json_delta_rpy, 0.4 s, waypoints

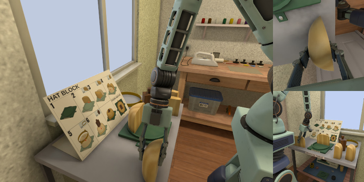R 343 85 66, -4 37 -93, -99 -10 0, 56. Base. Camera 249 442 496, 36 -83 -43, -91 -41 2

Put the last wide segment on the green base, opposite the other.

{"arm": {"position": {"x": 23.7, "y": 6.0, "z": 45.1}, "rotation": {"roll": 0.2, "pitch": -0.4, "yaw": -23.9}, "grip": 0.35}, "base": {"forward": -0.1, "left": 0.0, "turn_left": 0.0}}
